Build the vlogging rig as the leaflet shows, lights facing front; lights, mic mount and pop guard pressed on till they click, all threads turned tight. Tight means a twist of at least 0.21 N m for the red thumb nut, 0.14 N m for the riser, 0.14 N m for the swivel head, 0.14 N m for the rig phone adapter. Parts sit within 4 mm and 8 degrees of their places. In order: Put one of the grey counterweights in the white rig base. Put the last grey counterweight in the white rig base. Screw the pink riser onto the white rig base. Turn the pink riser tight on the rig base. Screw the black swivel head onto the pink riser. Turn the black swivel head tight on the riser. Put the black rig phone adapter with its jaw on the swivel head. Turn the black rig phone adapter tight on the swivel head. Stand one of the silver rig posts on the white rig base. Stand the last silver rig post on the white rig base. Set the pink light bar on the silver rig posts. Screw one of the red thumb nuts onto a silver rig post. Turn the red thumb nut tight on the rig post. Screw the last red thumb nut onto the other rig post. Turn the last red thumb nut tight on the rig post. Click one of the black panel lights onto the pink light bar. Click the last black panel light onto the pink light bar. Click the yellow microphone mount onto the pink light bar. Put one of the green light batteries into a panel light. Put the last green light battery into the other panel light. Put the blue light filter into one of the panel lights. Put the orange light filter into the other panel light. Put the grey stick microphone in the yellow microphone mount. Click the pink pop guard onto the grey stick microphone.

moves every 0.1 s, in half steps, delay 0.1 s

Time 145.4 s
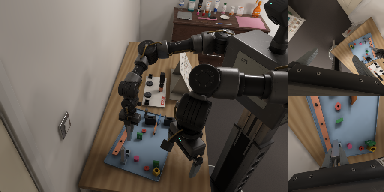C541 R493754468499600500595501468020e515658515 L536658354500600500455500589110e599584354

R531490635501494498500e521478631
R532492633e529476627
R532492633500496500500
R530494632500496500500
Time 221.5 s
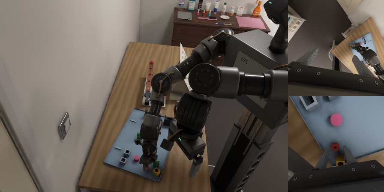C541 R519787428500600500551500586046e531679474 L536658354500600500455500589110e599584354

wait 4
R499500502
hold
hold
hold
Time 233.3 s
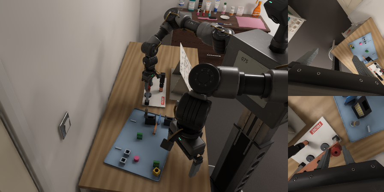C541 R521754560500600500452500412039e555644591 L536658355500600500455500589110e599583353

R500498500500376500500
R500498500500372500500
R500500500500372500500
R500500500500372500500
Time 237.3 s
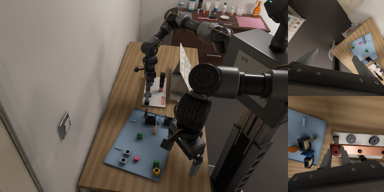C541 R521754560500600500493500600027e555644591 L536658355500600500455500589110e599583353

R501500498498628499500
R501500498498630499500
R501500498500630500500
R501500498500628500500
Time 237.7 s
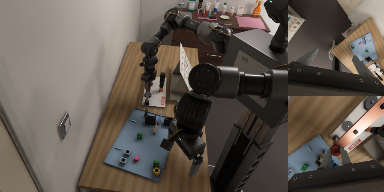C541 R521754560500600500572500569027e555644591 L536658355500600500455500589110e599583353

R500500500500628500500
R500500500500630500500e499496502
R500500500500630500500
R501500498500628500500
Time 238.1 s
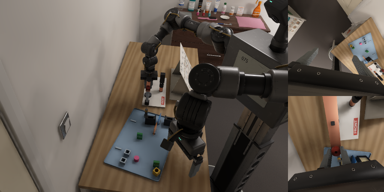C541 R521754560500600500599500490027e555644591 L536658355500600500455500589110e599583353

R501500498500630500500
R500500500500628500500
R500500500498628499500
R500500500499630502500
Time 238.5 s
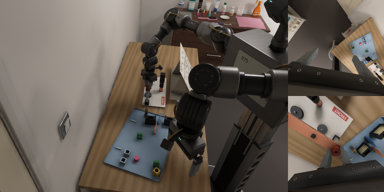C541 R521754560500600500556500417027e555644591 L536658355500600500455500589110e599583353

R501500498500630500500
R501500498500630500500
R500500500500630500500
R500500500499604502500
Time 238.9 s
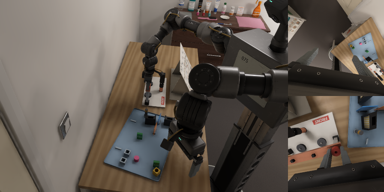C541 R521754560500600501473501404027e555644591 L536658355500600500455500589110e599583353

R500500500497556501500
hold
R501500498500502500500
hold
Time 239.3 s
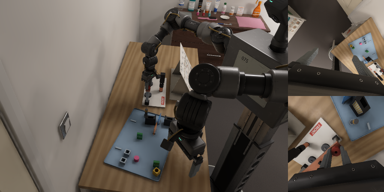C541 R521754560500600500441500420027e556644591 L536658355500600500455500589110e599583353

hold
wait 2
R500500500500500500511
hold
hold
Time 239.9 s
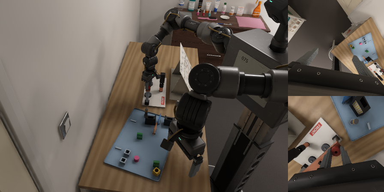C541 R521754560500600500441500420027e555644591 L536658355500600500455500589110e599583353

hold
R500498500498474499500
R500498500498428499500
R500500500500390500500
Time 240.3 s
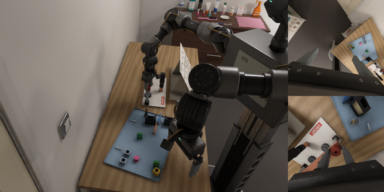C541 R521754560500600500445500417038e555644591 L536658355500600500455500589110e599583353

R501500498500374500500
R501500498500372500500
R500500500500372500500
R502500501500370500500
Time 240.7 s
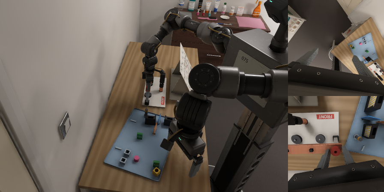C541 R521754560500600500519500402038e555644591 L536658355500600500455500589110e599583353

R500500500500370500500
R500500500499372502500
R500500500499372502500
R500498500500372500500
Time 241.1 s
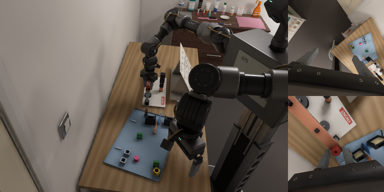C541 R521755560500600500588500452038e555645591 L536658355500600500455500589110e599583353

R500498500500372500500
R500500500500372500500
R502500501500370500500
R500500500499372502500
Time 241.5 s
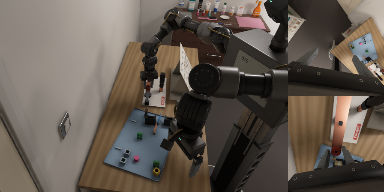C541 R521754560501600500593500536038e556645591 L536658355500600500455500589110e599583353

R500500500499372502500
R500500500499372502500
R501498498502372501500
R501498498502372501500
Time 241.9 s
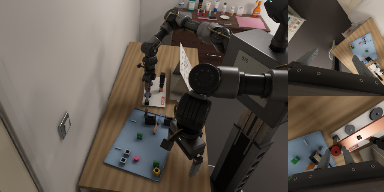C541 R521754560500600499533500595038e556645592 L536658355500600500455500589110e599583353

R501500498500370500500
R500500500500372500500
R500500500500370500500
R500500500500370500500
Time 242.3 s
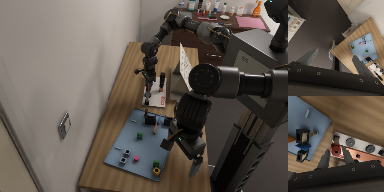C541 R521754560500600500449500586038e556645592 L536658354500600500455500589110e599583353

R502500501500370500500
R500500500500372500500e497494501
R500498500500372500500
R498498499500398500478
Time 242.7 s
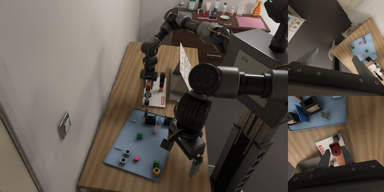C541 R521754560500600500401500516038e556645591 L536658355500600500455500589110e599583353

R502500501500444500500
hold
hold
hold
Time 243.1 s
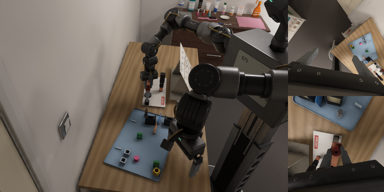C541 R521754560500600500405500470028e555644591 L536658354500600500455500589110e599583353

hold
R501500498500526500500
R501500498500572500500
R500500500500610500500
R500500500498624499500
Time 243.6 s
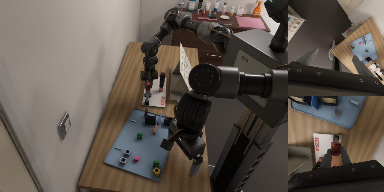C541 R521754560500600500401500490027e555644591 L536658355500600500455500589110e599583353

R500500500498628499500
R501500498500628500500
R501500498500630500500
R501500498500630500500
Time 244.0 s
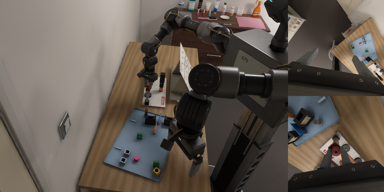C541 R521754560500600500427500568027e556644591 L536658355500600500455500589110e599583353

R500500500498628499500
R501500498498628499500
R501500498500630500500
R501500498500630500500
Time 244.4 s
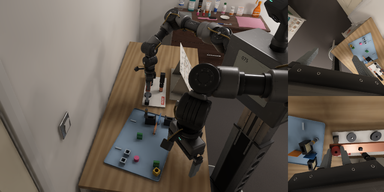C541 R521754561500600500505500600027e556645592 L536658355500600500455500589110e599583353

R501500498500628500500
R501500498500628500500
R501500498498628499500
R500500500498630499500
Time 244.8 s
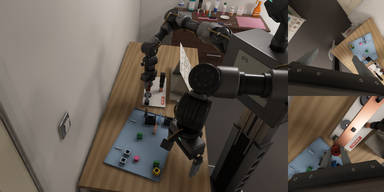C541 R521754560500600500580500561027e556645591 L536658355500600500455500589110e599583353

R500500500500630500500
R501500498500630500500e496496499
R501500498500628500500
R498500499500628500500
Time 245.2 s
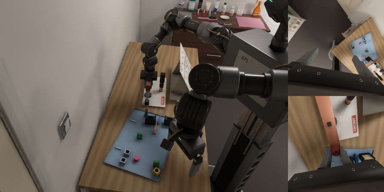C541 R521755560500600500598500478027e556645592 L536658355500600500455500589110e599583353

R500500500500630500500
R500500500500630500500
R500500500500628500500
R500500500500628500500
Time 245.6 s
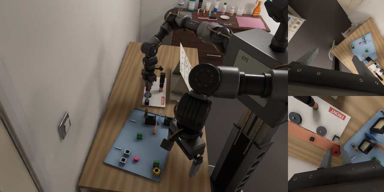C541 R521755560500600500546500411027e555645591 L536658355500600500455500589110e599583353

R500500500500628500500
R500500500500630500500
R500500500500602500500
R501500498500556500500
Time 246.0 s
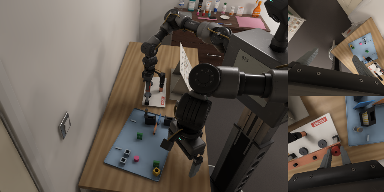C541 R521755560500600500462500408027e556645591 L536658355500600500455500589110e599583353

R501500498499518502500
hold
R500500500
R500500500498500499512
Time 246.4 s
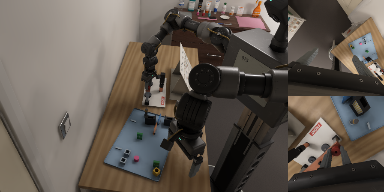C541 R521755560500600500440500420027e556645592 L536658355500600500455500589110e599583353

hold
R500500500500500500500
hold
R501500498500492500500
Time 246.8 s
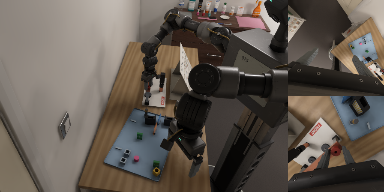C541 R521755560500600500440500420039e556645592 L536658355500600500455500589110e599583353

R501500498500454500500
R500500500500410500500
R500498500500382500500
R500498500500378500500
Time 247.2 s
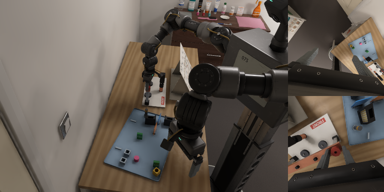C541 R521755560500600500475500403039e556645591 L536658355500600500455500589110e599583353

R500500500500378500500
R502500501500376500500
R500500500500376500500
R500500500500376500500
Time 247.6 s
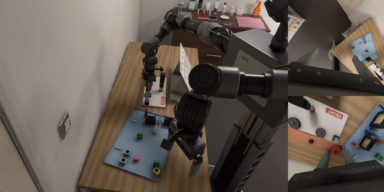C541 R521755560500600500555500416039e556645591 L536658355500600500455500589110e599583353

R500500500500376500500
R502500501500378500500
R500500500500376500500
R500500500500376500500
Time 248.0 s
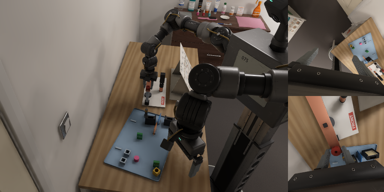C541 R521755560501600500599499485039e556645591 L536658355500600500455500589110e599583353

R501498498499376502500
R500498500499376502500
R500498500499376502500
R500500500500376500500
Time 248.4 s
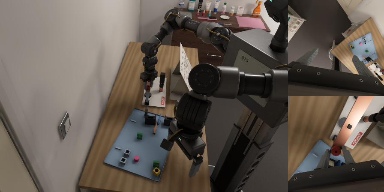C541 R521755560500600500577500564039e556645592 L536658355500600500455500589110e599583353

R501500498500376500500
R501500498500376500500
R500500500500378500500
R500500500499378502500
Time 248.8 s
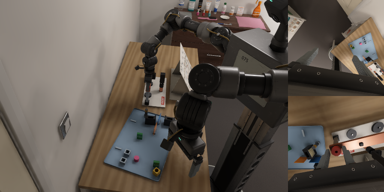C541 R521755560501600500504500600039e556645591 L536658355500600500455500589110e599583353

R500500500499376502500
R502500501500376500500
R502500501500376500500
R500500500500384500478
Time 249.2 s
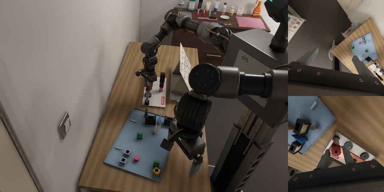C541 R521755560500600500429500570039e556645592 L536658355500600500455500589110e599583353

R500498500499422502500
hold
R500500500500494500500
R500500500500508500500
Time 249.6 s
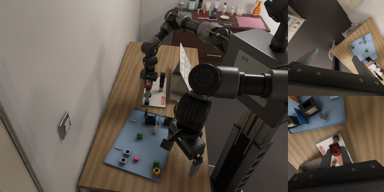C541 R521755560500600500405500532029e556645592 L536658355500600500455500589110e599583353

R500500500500546500500
R500500500500590500500
R500500500501618498500
R501500498501624498500e496496499
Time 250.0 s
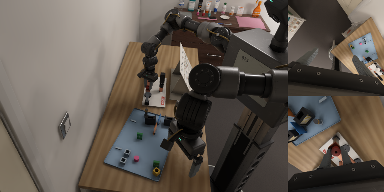C541 R521755560500600500425500566029e556645592 L536658355500600500455500589110e599583353

R503500499500624500500
R501500498500624500500
R501500498500624500500
R501500498500624500500
